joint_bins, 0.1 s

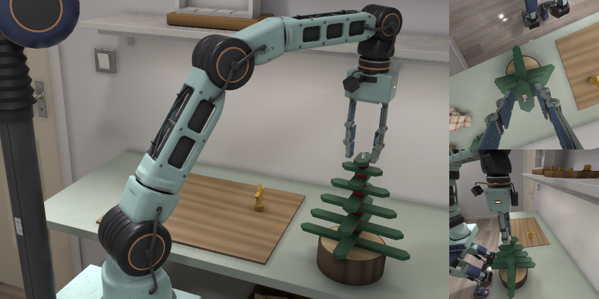R joints 33 26 -10 62 5 93 -35, 441 -339 315, 0 0 -100, 13 99 0, 44. Torso joints 317. Base. Camera -661 -467 746, 85 36 -38, 39 -92 2

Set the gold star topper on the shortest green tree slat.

126 119 128 137 126 128 129 81 128 128 128 128
